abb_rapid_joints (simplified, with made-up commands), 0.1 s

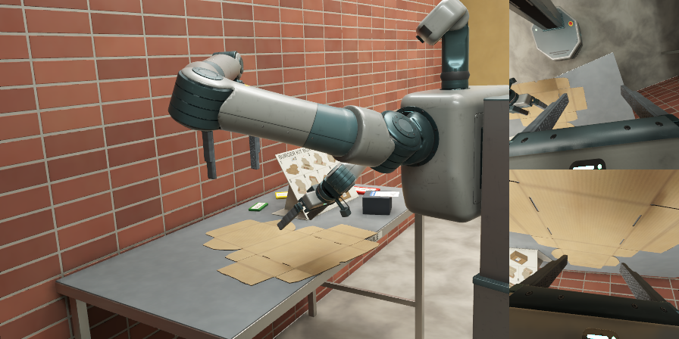R joints 77 11 -105 120 24 -100 111, 589 32 120, 77 1 -64, -1 100 0, 128. L joints 139 69 -117 122 114 -98 51, 434 391 376, 0 0 -100, 0 100 0, 128. Torso joints 734. Base. Camera -583 1151 624, 76 -62 -20, -64 -77 -6
T_ROB_R: MoveAbsJ [77.4,10.9,-105.2,119.7,23.7,-100.3,111.0], v10, fine, tool0;
T_ROB_R: g_MoveTo 128.0;
T_ROB_L: MoveAbsJ [139.0,69.0,-117.0,122.4,114.2,-97.7,51.0], v10, fine, tool0;
T_ROB_L: g_MoveTo 128.0;
Set_torso [733.6];
Set_base [0.0,0.0,0.0];

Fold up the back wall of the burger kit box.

T_ROB_R: MoveAbsJ [76.7,10.9,-105.9,119.1,22.8,-99.8,111.1], v30, fine, tool0;
T_ROB_L: MoveAbsJ [137.7,68.1,-117.4,122.0,113.4,-96.2,51.0], v60, fine, tool0;
